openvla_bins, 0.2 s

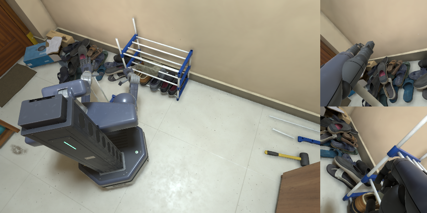R -275 -250 1557, -12 19 98, -46 -88 11, 19, tips 17 23 107, 17 71 108, 6 43 74, -10 40 66, -21 39 59. L -522 -276 1439, -8 4 100, 28 96 -1, 30, tips 56 -104 74, 27 -143 97, 4 -153 102, -18 -145 97, -40 -123 85. Base. Camera 1586, -5 -48 -88

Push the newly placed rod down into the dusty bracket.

128 128 129 128 128 128 52 128 128 128 128 128 128 128 128 128 128 128 128 128 128 128 126 121 114 128 128 128 77 129 128 128 128 128 128 128 128 128 128 128 128 128 128 128 128 128 128
